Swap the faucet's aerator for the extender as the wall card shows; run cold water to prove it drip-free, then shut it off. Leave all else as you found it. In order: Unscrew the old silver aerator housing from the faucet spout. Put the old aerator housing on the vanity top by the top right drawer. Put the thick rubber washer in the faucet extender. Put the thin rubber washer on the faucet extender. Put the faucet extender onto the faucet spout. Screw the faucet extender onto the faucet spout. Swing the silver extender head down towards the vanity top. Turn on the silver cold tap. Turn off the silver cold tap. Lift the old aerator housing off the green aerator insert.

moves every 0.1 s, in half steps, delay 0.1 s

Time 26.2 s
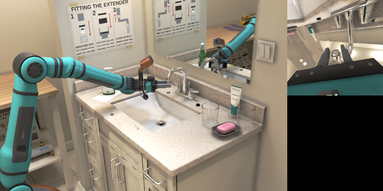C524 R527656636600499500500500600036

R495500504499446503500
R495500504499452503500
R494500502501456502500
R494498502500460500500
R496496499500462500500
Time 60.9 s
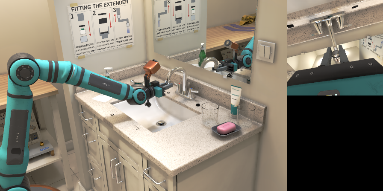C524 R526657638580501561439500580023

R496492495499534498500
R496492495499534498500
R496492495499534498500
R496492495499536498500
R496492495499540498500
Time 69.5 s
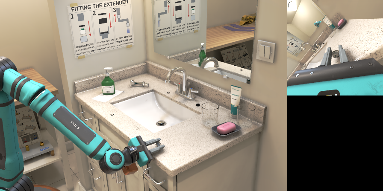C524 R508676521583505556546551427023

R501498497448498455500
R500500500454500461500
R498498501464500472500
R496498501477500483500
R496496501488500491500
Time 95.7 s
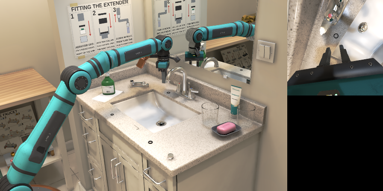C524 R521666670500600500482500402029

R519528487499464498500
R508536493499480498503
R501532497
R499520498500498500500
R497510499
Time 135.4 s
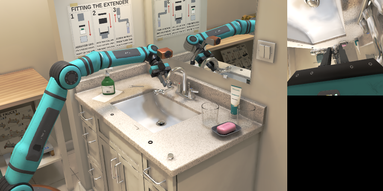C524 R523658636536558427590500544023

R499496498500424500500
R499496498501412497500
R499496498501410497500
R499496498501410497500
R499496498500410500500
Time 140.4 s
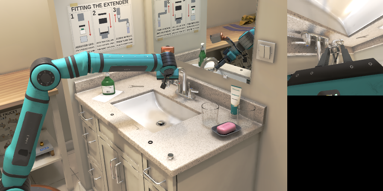C524 R523653635511572569402498518035

R497496497494584500500
R495496498496574499500
R496496499497568499500
R496494501499562496500
R498496501501558496500
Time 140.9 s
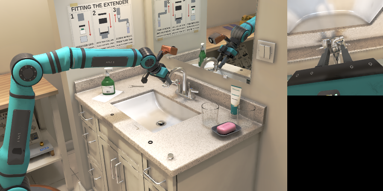C524 R523653635549576544434499575035

R498498501501558496500
R498498501501558496500
R498498501500560494500
R498496501501562491500
R498498501500568489500
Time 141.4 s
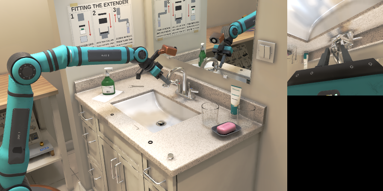C524 R523653635565574517476499597035

R500498500497576486500
R500498500494588483500
R502498499491602480500
R500498500488604479500
R500500500487588481500
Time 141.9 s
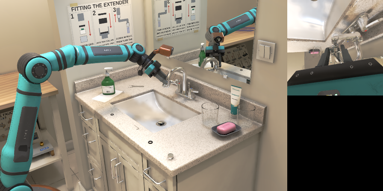C524 R523653636569566470540499592035

R497504499489560487500
R497512497492532495500
R497518497
R497520497
R497514499
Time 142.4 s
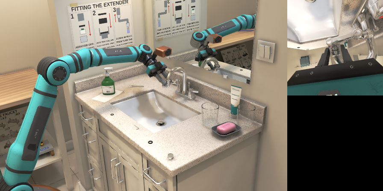C524 R523656636554558438575499566035

hold
hold
hold
R497496499500500500465
hold
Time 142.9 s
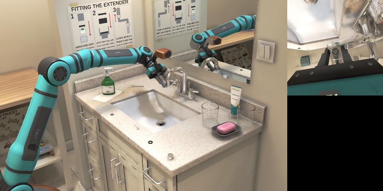C524 R523658636554557438576500565035

hold
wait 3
R499496498502498499500
R499496498502488499500
R499496496500474500500
R499496496500450500500
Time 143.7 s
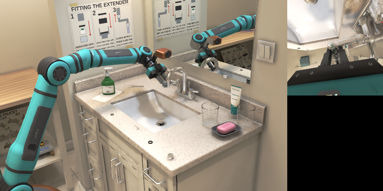C524 R523658636555558439574500567023

R499496496502428499500
R499496498501414497500
R499496498501410497500
R499496498499412498500
R499498498500416500500
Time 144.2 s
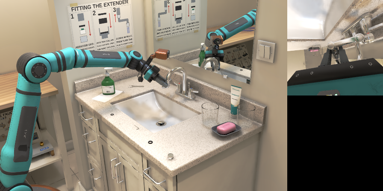C524 R523658636579558479526500597024

R499496496499430498500
R499496496501444497500
R499496498501458497500
R497496499502464499500
R497496499502470499500
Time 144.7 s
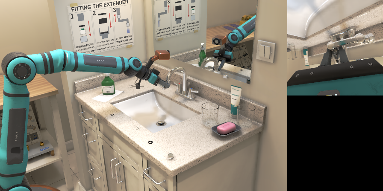C524 R524658636578558524470500595023

R497496499502474499500
R499496498499476498500
R499496498500478500500
R499496498500476500500
R499496498500474500500
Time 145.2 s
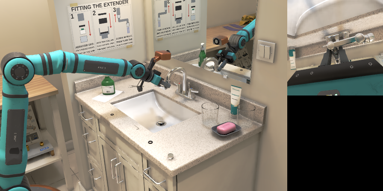C524 R524658635571558541450500586023

R497496499500472500500
R499496498500468500500
R497496499500458500500
R497496499500448500500
R497496499500434500500
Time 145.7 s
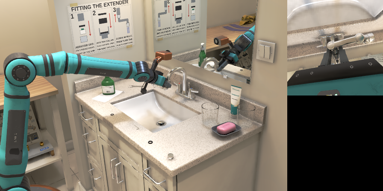C524 R524658635557558558429500570023

R499496498500422500500
R499496498500412500500
R499496498500410500500
R498496501500410500500
R498496501500410500500
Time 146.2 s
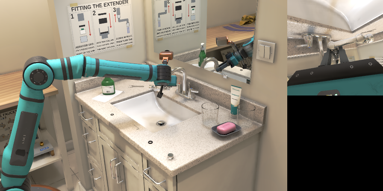C524 R524658635510557581401500513024

R498496501500410500500
R498496501500414500500
R498498501500430500500
R498498501500450500500
R497498499498474501500
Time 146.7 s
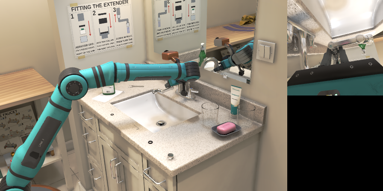C524 R524658635455557569417501445023

R497498499
hold
hold
R497498499498500501512
hold
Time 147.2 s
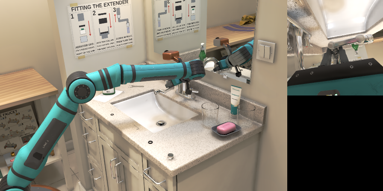C524 R524658635448557563424501436023

hold
hold
R497490497
R497478497
R497472499499510498500
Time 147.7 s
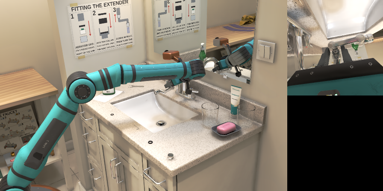C524 R524657635447557563424500436035

R497474499494532496500
R497480497489558493500
R494486496485582493500
R496492495480600492500
R496496495479610495500
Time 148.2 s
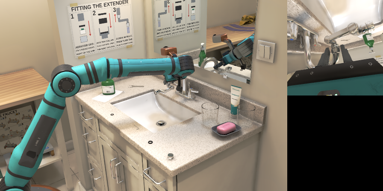C524 R524653635476564573405499470035

R496496495480614497500
R497496497485608499500
R497494497487598500500
R497496497492586501500
R497496499494576500500
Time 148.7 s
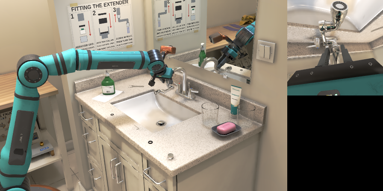C524 R523653635534574558415499552035

R496496499497570499500
R496496499497566499500
R496496499499562498500
R498498501499560498500
R498498501501562496500
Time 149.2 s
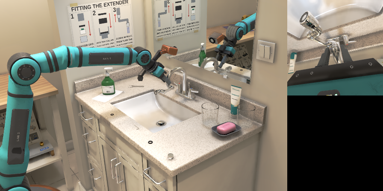C524 R523653635558576531454499589035

R498498501501566496500
R498498501500570494500
R498498501499578492500
R500498500496588489500
R500498500495600485500
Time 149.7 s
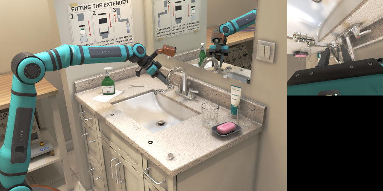C524 R523653635568573495509499600035

R503498501489608483500
R502498499485612482500
R500498500483606483500
R499498498483588487500
R496504499485564493500
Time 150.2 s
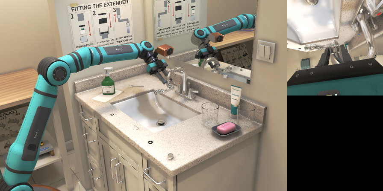C524 R524653636547562437580499560035

R497514497490534497500
R497522497496514499500
R496518495
R497512499
hold
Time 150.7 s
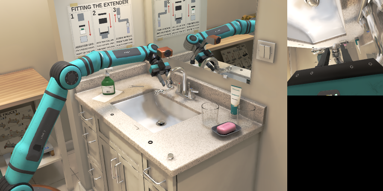C524 R523657636534558426591499541035

hold
R497498499
hold
R497498499500500500465
hold
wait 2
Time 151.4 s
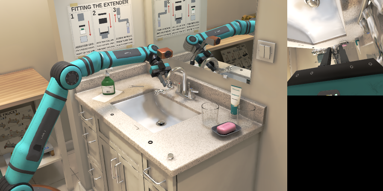C524 R523658636534557425591500541024

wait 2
R499496498500498500500
R497496499500488500500
R497496499500474500500
R499496496500450500500
R499496496500428500500
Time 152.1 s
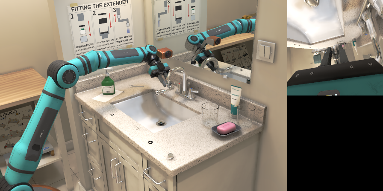C524 R523658636542557430586500551023

R499496496502414499500
R499496496501410497500
R499496498501410497500
R499496498499410498500
R499496498500414500500
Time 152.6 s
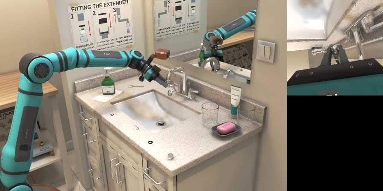C524 R523658636577558474532500595023

R499496498502418499500
R497494497501430497500
R497494497501444497500
R497494497501458497500
R497494499502466499500
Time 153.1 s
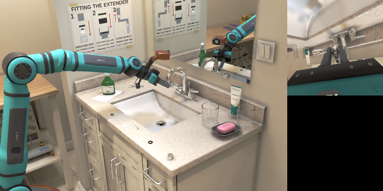C524 R524658636578558522473500596023

R497494499502470499500
R497494499502474499500
R499494498501476497500
R497494499499478498500
R497494499500476500500
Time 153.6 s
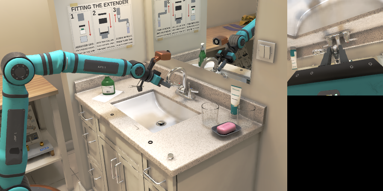C524 R524658636571557540451500587023

R497494499500474500500
R497494497500470500500
R497494497500466500500
R497494499500458500500
R497494499500448500500
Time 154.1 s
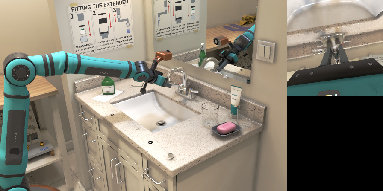C524 R524658636559558556431500573023

R497494499502434499500
R497494499502420499500
R499494498502412499500
R499494498500410500500
R500494500500412500500
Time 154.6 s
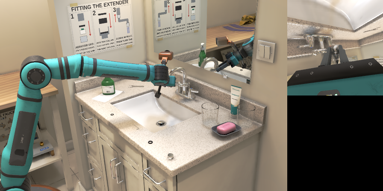C524 R524658635516557581402500519023

R498494501500412500500
R498494501500412500500
R498496501500414500500
R498496501500430500500
R497496499501450502500
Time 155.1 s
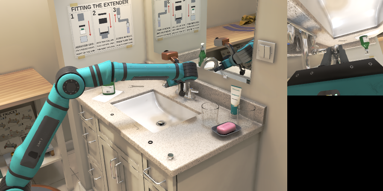C524 R524658635458557570414501449023

R497496499500474500500
hold
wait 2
R499496496498500501512
hold
hold
